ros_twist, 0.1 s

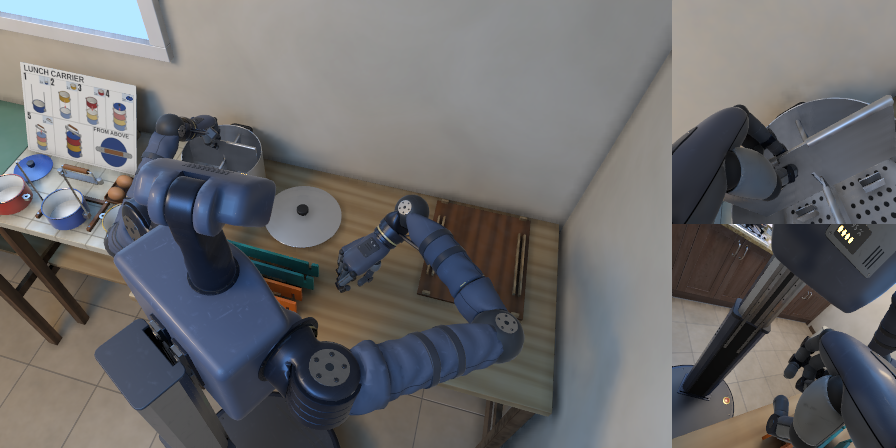R 328 -49 300, -25 6 -97, -94 22 26, 10, tips 17 29 107, 17 65 108, 6 43 74, -10 40 66, -21 39 59. L 427 603 221, 19 -2 -98, -86 -49 -16, 0, tips 16 -41 123, 16 -53 125, 7 -45 63, -10 -43 56, -22 -42 51. Base. Camera -120 -427 1325, 43 41 -80, 71 -71 1

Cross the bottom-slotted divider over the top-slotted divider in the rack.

right_twist: {linear: {x: 0.000, y: 0.000, z: 0.000}, angular: {x: 0.00, y: 0.00, z: 0.00}}
right_gripper: {position: 0.011}
right_thumb: {thumb_x: 0.000, thumb_y: 0.000, thumb_z: 0.000}
right_index: {index_x: 0.000, index_y: 0.000, index_z: 0.000}
right_middle: {middle_x: 0.000, middle_y: 0.000, middle_z: 0.000}
right_ring: {ring_x: 0.000, ring_y: 0.000, ring_z: 0.000}
right_little: {little_x: 0.000, little_y: 0.000, little_z: 0.000}
left_twist: {linear: {x: 0.000, y: -0.003, z: -0.008}, angular: {x: 0.00, y: 0.00, z: 0.00}}
left_gripper: {position: 0.000}
left_thumb: {thumb_x: 0.000, thumb_y: 0.000, thumb_z: 0.000}
left_index: {index_x: 0.000, index_y: 0.000, index_z: 0.000}
left_middle: {middle_x: 0.000, middle_y: 0.000, middle_z: 0.000}
left_ring: {ring_x: 0.000, ring_y: 0.000, ring_z: 0.000}
left_little: {little_x: 0.000, little_y: 0.000, little_z: 0.000}
cmd_vel: {linear: {x: 0.000, y: 0.000}, angular: {z: 0.00}}
